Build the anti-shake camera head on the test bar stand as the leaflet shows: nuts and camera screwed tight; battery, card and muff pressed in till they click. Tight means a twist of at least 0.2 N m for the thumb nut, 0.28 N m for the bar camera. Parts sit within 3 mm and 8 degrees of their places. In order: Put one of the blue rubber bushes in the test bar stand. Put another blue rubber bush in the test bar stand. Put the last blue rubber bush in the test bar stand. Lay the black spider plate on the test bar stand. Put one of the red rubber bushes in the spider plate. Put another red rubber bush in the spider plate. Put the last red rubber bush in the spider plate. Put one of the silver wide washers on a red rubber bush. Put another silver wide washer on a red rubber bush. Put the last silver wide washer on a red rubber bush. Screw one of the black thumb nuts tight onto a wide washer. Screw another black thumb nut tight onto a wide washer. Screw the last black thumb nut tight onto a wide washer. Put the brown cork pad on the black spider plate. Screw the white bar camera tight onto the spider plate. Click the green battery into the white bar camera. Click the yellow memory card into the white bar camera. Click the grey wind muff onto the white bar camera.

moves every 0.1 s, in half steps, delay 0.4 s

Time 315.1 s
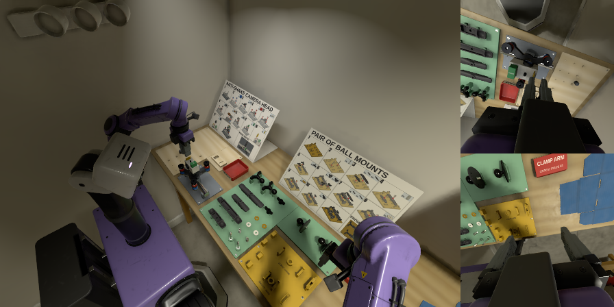C545 R565648288500600500561500421094e523630225 L450657411500600500426500568023e376636432

L485516531502452500500
L485522531500452500500
L485524529500452500500
L485524529500452500500
L487524531500452502500
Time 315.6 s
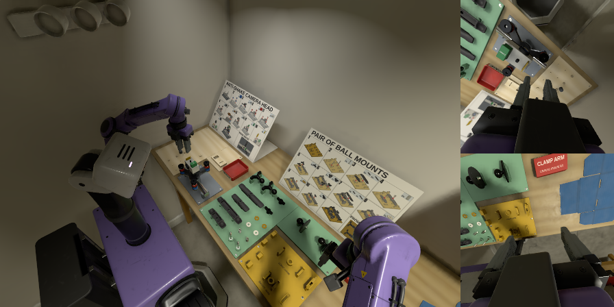C545 R565648288500600500561500421094e524630225 L446658419500600500406500534029e371639431

L487524531500454502500
L487524531500454500500
L485524531500452500500
L485526531502452500500
L485526531502452500500
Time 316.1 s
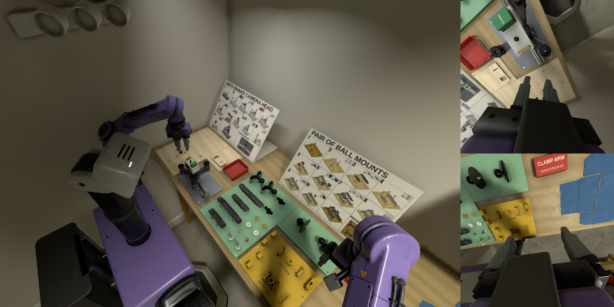C545 R565648288500600500561500421094e524630225 L443663425500600500400500502029e367643430

L487526529500452500500
L487524529500452500500
L485524531500452500500
L485524531500454500500
L485524531500454500500
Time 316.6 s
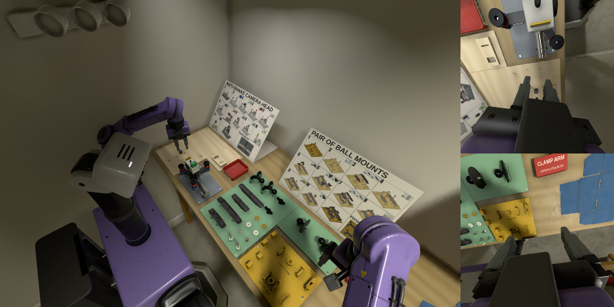C545 R565648288500600500561500421094e524630225 L440669432500600500407500463029e363650430

L487524529500452502500
L487524529500452502500
L487524531500452500500
L485524531500452500500
L485524531502452500500
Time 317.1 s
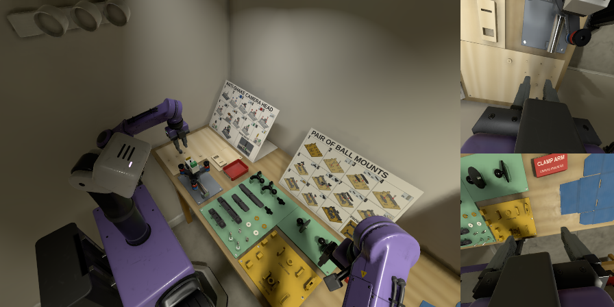C545 R565648288500600500561500421094e524630225 L437674439501600500426500433029e361655429

L485524531502454500500
L485524531500454500500
L487524531500452500500
L487526529500452500500
L487526529500452500500
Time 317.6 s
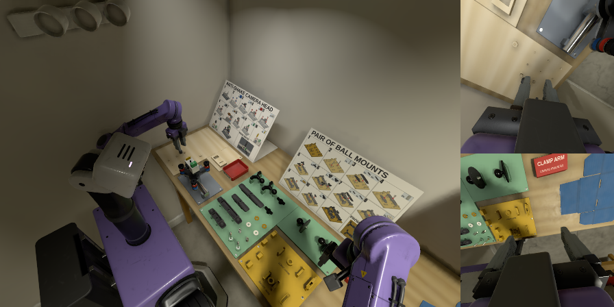C545 R565648288500600500561500421094e524630225 L434679446500600500454500411029e359660428

L485524529500452500500
L485524531500452500500
L485524531500454500500
L487528527500458500500
L489534522500468500500
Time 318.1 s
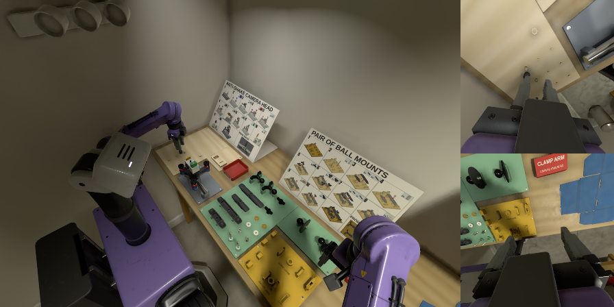C545 R565648288500600500561500421094e524630225 L431685452500600500488500401029e358663427

L493532512502480502500
L498520506
L500508502500496500500
hold
hold
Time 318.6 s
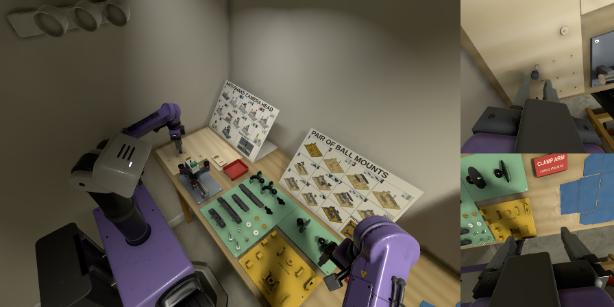C545 R565648288500600500561500421094e524630225 L428690458500600499517499402029e357665426

hold
hold
hold
hold
hold
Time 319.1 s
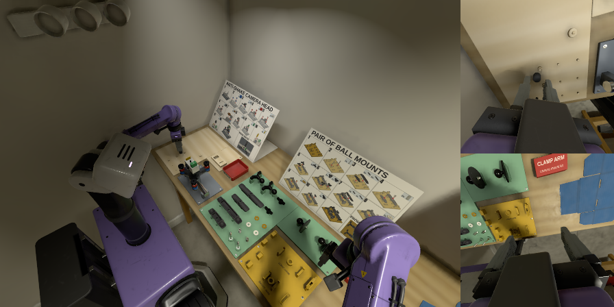C545 R565648288500600500561500421094e524630225 L428693459500600500522500402029e356666425

hold
L498512500
L498526500502500500500e492506494
L498536500
L498536500
L500528500
L500522500
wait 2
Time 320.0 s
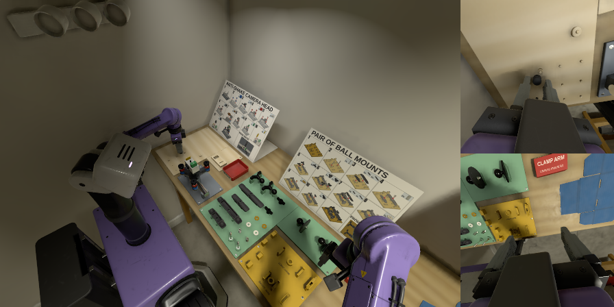C545 R565648288500600500561500421094e523630225 L427698459500600500522500402029e355668424

hold
hold
L500500500500500500484
hold
hold
hold
